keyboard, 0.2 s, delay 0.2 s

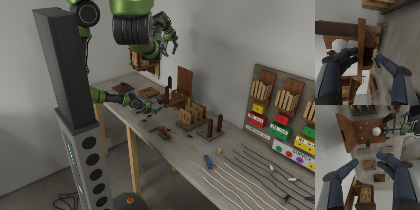R 69 482 1524, 1 100 1, -81 1 -58, 41, tips 0 -30 146, 12 29 147, -12 29 147. L 1 797 1404, 80 14 58, -11 99 -8, 40, tips 0 29 146, 12 -29 146, -12 -29 146. Base. Camera 1711, -1 50 87, 100 3 0

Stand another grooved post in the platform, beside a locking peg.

R> r4 x1 L> x15
